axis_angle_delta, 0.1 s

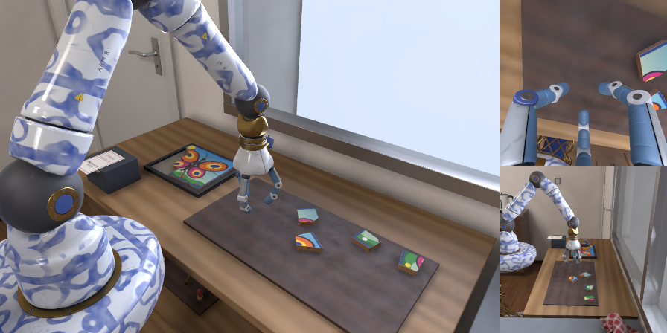R 479 -33 61, 0 0 -100, -24 -97 0, 51, tips 0 -34 146, 29 17 146, -29 17 147. Base. Camera -54 -512 576, 64 58 -51, 67 -74 -2

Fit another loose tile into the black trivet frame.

position: 0.1 -6.3 0.0; rotation: -0.99 -0.06 -0.14 0.3; gripper: 5.1; thumb: 0.0 0.0 0.0; index: 0.0 0.0 0.0; middle: 0.0 0.0 0.0
